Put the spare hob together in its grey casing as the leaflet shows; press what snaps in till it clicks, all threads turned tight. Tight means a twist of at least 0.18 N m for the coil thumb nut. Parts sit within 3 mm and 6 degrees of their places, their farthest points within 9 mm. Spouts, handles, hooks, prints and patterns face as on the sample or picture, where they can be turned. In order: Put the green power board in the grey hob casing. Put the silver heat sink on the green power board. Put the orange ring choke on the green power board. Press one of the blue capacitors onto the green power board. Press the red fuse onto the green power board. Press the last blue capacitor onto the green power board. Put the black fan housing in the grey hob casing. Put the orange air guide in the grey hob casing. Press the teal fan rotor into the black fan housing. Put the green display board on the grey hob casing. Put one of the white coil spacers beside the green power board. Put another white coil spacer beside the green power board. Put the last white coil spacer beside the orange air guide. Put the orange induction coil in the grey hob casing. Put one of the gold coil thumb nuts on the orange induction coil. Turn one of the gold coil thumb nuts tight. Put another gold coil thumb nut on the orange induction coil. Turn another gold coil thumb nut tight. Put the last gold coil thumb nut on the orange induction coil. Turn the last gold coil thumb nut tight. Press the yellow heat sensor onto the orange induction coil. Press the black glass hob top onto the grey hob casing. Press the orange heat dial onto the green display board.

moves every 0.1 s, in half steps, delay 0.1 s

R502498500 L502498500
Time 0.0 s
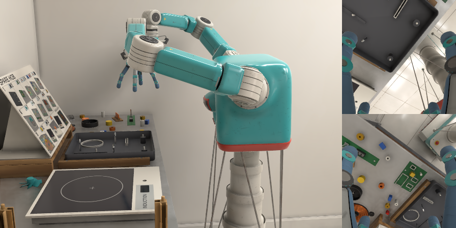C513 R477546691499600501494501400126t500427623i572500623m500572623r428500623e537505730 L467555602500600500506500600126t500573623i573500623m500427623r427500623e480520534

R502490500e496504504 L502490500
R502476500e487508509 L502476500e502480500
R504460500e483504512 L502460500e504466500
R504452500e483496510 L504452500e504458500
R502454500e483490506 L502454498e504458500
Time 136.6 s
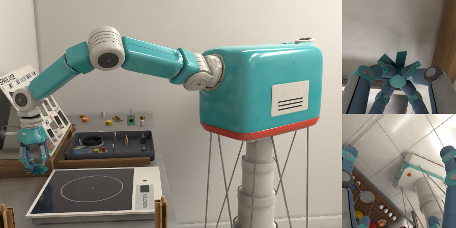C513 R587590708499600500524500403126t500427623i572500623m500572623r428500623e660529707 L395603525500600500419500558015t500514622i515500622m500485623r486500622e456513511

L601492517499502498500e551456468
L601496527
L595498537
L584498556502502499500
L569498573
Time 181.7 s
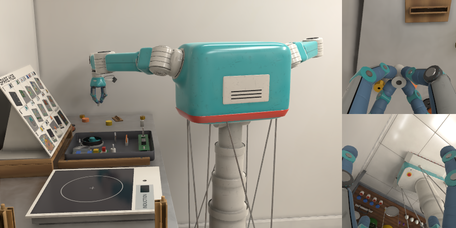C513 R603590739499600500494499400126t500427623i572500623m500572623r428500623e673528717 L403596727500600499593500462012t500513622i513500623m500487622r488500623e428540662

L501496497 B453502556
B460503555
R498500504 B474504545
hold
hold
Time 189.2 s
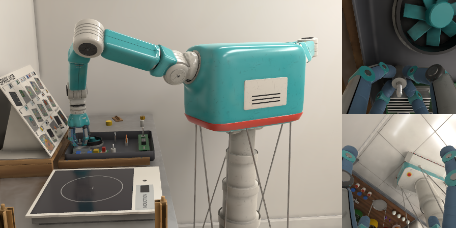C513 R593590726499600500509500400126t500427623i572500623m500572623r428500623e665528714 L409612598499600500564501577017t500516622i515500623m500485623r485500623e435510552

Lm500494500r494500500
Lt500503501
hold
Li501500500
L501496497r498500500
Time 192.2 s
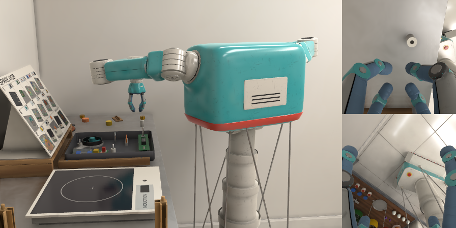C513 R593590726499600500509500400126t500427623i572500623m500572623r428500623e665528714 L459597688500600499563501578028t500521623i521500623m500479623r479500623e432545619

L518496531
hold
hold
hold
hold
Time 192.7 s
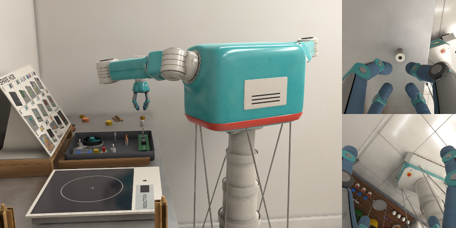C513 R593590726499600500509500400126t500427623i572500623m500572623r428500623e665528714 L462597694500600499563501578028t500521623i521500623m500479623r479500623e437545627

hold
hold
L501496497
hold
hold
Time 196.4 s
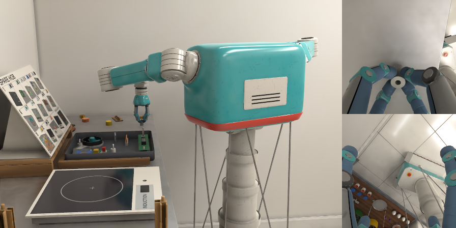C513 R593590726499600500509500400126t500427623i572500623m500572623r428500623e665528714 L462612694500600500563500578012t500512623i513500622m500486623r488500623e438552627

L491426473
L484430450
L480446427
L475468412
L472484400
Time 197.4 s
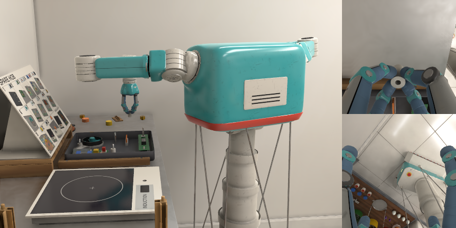C513 R593590726499600500509500400126t500427623i572500623m500572623r428500623e665528714 L451594658499600500563500578012t500512623i513500622m500486623r488500623e424537591

L471496399500502500500
L472498400
L472498405
L475500412
L482506431498500501500
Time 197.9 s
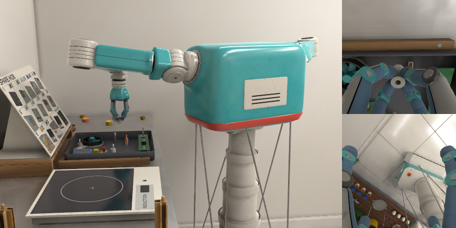C513 R593590726499600500509500400126t500427623i572500623m500572623r428500623e665528714 L444594631499600500564500577012t500512623i513500622m500486623r488500623e427521563

L489514454
L491514478
hold
L499500498
hold
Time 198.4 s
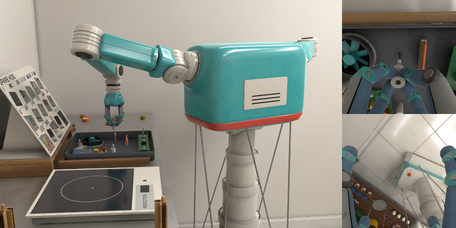C513 R593590726499600500509500400126t500427623i572500623m500572623r428500623e665528714 L441597620499600500564501577012t500512623i513500622m500486623r488500623e432513556

hold
L503508501502500499500
L503518501
L502518499502500499500
L502514499
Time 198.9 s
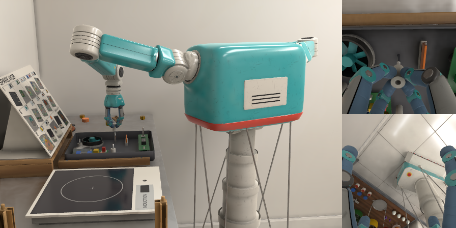C513 R593590726499600500509500400126t500427623i572500623m500572623r428500623e665528714 L441599620499600500564501577012t500512623i513500622m500486623r488500623e432514556

L502508499
hold
hold
hold
L499508498
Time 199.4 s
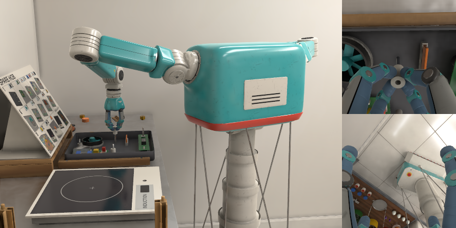C513 R593590726499600500509500400126t500427623i572500623m500572623r428500623e665528714 L441601620499600501564500577012t500512623i513500622m500486623r488500623e431515556

L500522500
L500530500
L500530500
L500526500
L502526499
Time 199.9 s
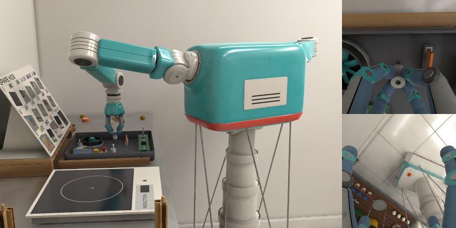C513 R593590726499600500509500400126t500427623i572500623m500572623r428500623e665528714 L441607620499600501564500577012t500512623i513500622m500486623r488500623e429519558

L501520497
L499514498
hold
L502500499
hold
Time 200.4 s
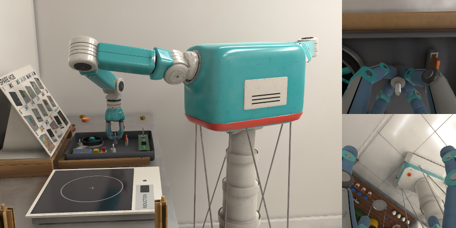C513 R594590726499600500509500400126t500427623i572500623m500572623r428500623e665528714 L441612620499600501564500577011t500512623i513500622m500486623r488500622e428523559

hold
Lt500490494i486500492m500515492r514500492
Lt500497499i495500498m500505498r505500498
Lt500501500i501500500m500499500r499500500
Lt500502500i502500500m500498500r498500500
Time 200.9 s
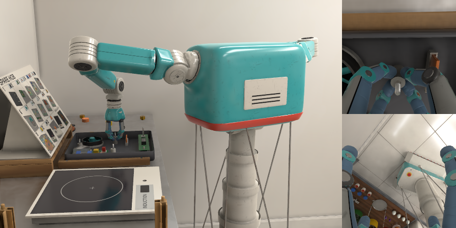C513 R593590726499600500509500400126t500427623i572500623m500572623r428500623e665528714 L441612620499600501564500577012t500512623i514500623m500486623r488500623e428523559

Lt500503500i503500500m500497500r497500500
Lt500504500i504500500m500496500r496500500
Lt500506500i506500500m500495500r494500500
L500496500i503500500
Lm500498500
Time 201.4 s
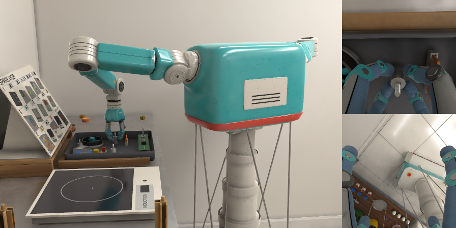C513 R593590726499600500509500400126t500427623i572500623m500572623r428500623e665528714 L441612620499600501564500577022t500517623i519500623m500481623r483500623e428523559

hold
Lt500501500i501500500
hold
L501494497
L501482497
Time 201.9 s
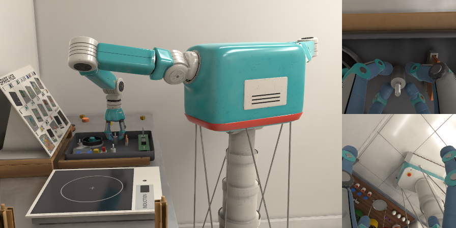C513 R593590726499600500509500400126t500427623i572500623m500572623r428500623e665528714 L441612621499600501564500577027t500521623i521500623m500480623r480500623e428523559

L500470500
L500460500
L499454498
L499446498500494500500
L500446500499490498500
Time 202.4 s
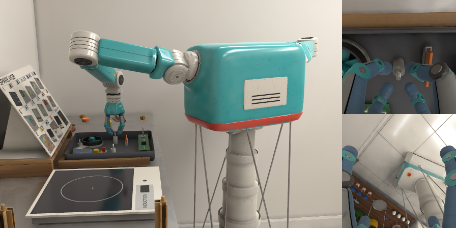C513 R593590726499600500509500400126t500427623i572500623m500572623r428500623e665528714 L441604620499600501564500577028t500521623i521500623m500480623r480500623e430517557

L500460500499484498500
L500478500497482499500
L499490498497486499500
L500496500500494500500
hold
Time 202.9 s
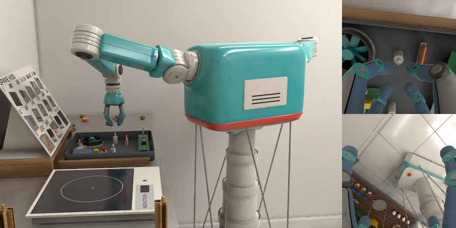C513 R593590726499600500509500400126t500427623i572500623m500572623r428500623e665528714 L441596620500600499554500584028t500521623i521500623m500480623r480500623e432513556

L501498497
hold
B501500499
B508500489
B521500472
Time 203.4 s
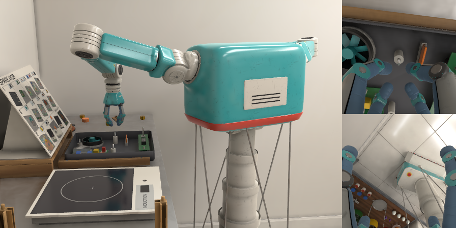C513 R593590726499600500509500400126t500427623i572500623m500572623r428500623e665528714 L441596620500600500553500585028t500521623i521500623m500480623r480500623e432512555

R500500504 L499500507 B532499455
R501502506 B536499448
B533499450
B523497470
hold
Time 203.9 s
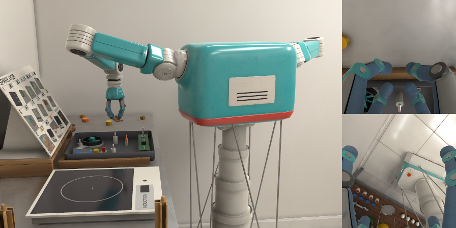C513 R604590735499600500494500400126t500427623i572500623m500572623r428500623e674528712 L438596653500600500565500576028t500521623i521500623m500480623r480500623e420513590

R499496496 L501496492
hold
hold
R500500503
hold
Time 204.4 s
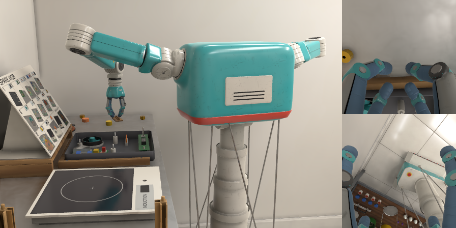C513 R605590737499600500493500400126t500427623i572500623m500572623r428500623e674528713 L437596657500600500566500575028t500521623i521500623m500480623r480500623e418513594

hold
L500496497
hold
hold
L481498504500498500500t500502500i502500500m500497500r497500500 B500500500
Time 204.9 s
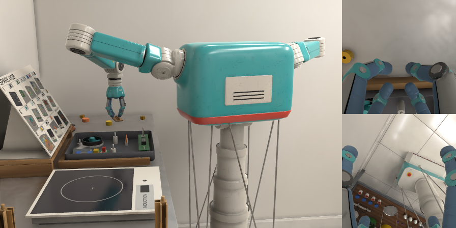C513 R604590737499600500493500400126t500427623i572500623m500572623r428500623e673528714 L437596657500600500566500575028t500521623i521500623m500480623r480500623e418513594

L458500510500494500500
L435502519500492500500t500502500
L417502524500490500500
L406502527500488500500
L403504529500488500500
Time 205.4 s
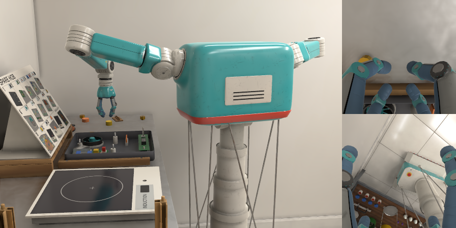C513 R604590737499600500493500400126t500427623i572500623m500572623r428500623e673528714 L424596661500600500562500579033t500523623i523500623m500477623r477500623e418514595

L400504528500488500500
L403502529501490502500
L402502527501488502500
L402502527500488503500
L400502528498488501500
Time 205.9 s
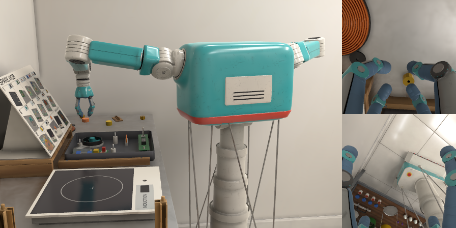C513 R604590737499600500493500400126t500427623i572500623m500572623r428500623e673528714 L398598668501600500553500585033t500523623i523500623m500477623r477500623e415523601

L401502530500488500500
L406502527501488502500
L414500524500490503500
L432500518500492503500
L455500512500494503500
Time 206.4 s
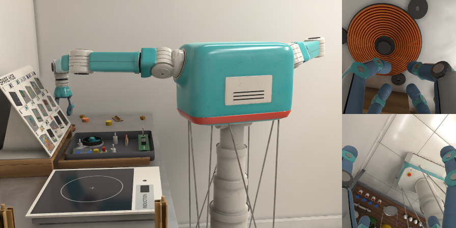C513 R604590737499600500493500400126t500427623i572500623m500572623r428500623e673528714 L372599675501600500543500590033t500523623i523500623m500477623r477500623e413536617

L476498504
hold
hold
hold
L500520497
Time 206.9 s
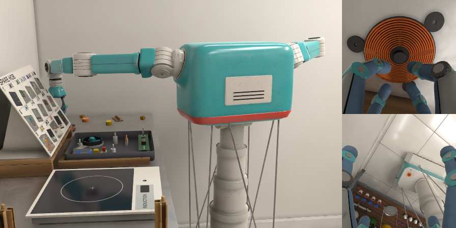C513 R604590737499600500493500400126t500427623i572500623m500572623r428500623e673528714 L366599677500600499541501591033t500523623i523500623m500477623r477500623e414538624

L502546499502498499500
L502562499
L502560499
L503548498
L502532499
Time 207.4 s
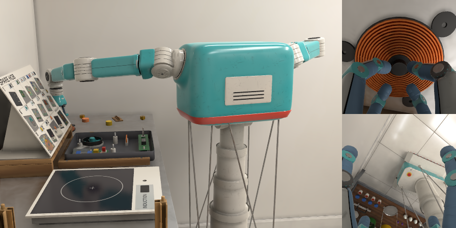C513 R604590737499600500493500400126t500427623i572500623m500572623r428500623e673528714 L366611677501600500540500592033t500523623i523500623m500477623r477500623e415544626

L499516498
hold
hold
hold
hold
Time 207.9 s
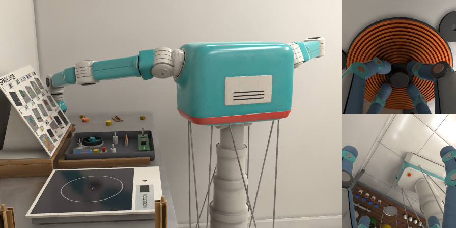C513 R604590737499600500493500400126t500427623i572500623m500572623r428500623e673528714 L366616677500600500540500592033t500523623i523500623m500477623r477500623e416547627

Lt500496500i497500500m500504500r504500500
Lt500495500i496500500m500505500
Lt500495500i496500500m500505500r504500500
Lt500495500i496500500m500505500r505500500
Lt500497500i496500500m500505500
Lt500500499i496500500m500505500r505500500
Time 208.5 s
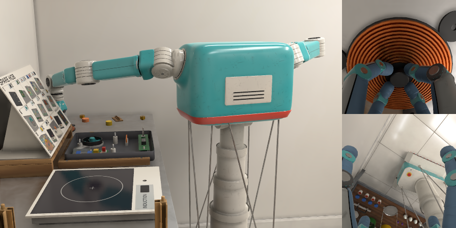C513 R604590737499600500493500400126t500427623i572500623m500572623r428500623e673528714 L366616677500600500540500592023t500518623i519500623m500482623r481500623e416547627

Li498500500m500501499r500500499
Lt500490495i489500494m500513493r512500494
Lt500481491i478500487m500523486r523500486
Lt500477487i471500480m500530479r530500480
hold
Lm500530479
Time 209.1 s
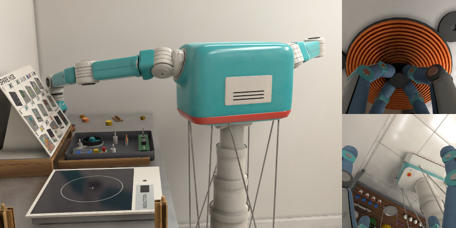C513 R604590737499600500493500400126t500427623i572500623m500572623r428500623e673528714 L366616677500600500540500591017t500515622i516500622m500484623r484500622e416547627

hold
hold
L502480499
L502462499
L500440500
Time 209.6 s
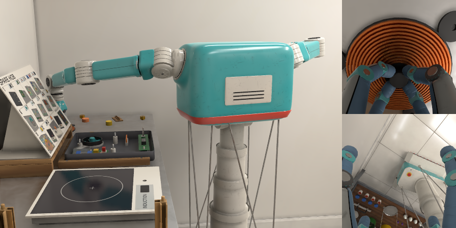C513 R604590737499600500493500400126t500427623i572500623m500572623r428500623e673528714 L366615677501600500540500591017t500515622i516500622m500485623r484500622e415546626

L502424499
L504412499
L508408501
L514404502
L521406502
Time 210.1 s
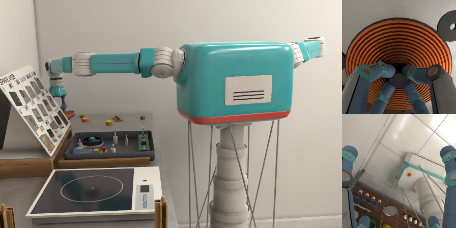C513 R604590737499600500493500400126t500427623i572500623m500572623r428500623e673528714 L367596678500600500540500592017t500515622i516500622m500485623r485500622e414537623

L526418502500510500500
L531432503500524500500
L535446505500532500500
L537456504500534500500
L542468505500536500500
